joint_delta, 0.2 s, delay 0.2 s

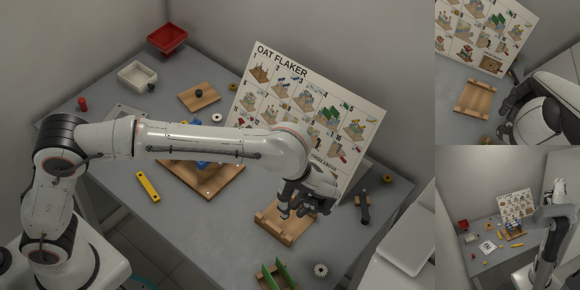R joints 48 13 84 -10 75 -57, 476 -401 1043, -26 4 -96, 93 -27 -27, 18, tips 21 47 177, 34 86 178, 9 86 178, -14 57 94, -30 56 85. Torso joints 418. Base. Camera -110 -724 2101, 45 43 -78, 67 -74 -2

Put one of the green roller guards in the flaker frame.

R618467617698343383501t500500500i500500500m500500500r500500500l500500500 B500500500
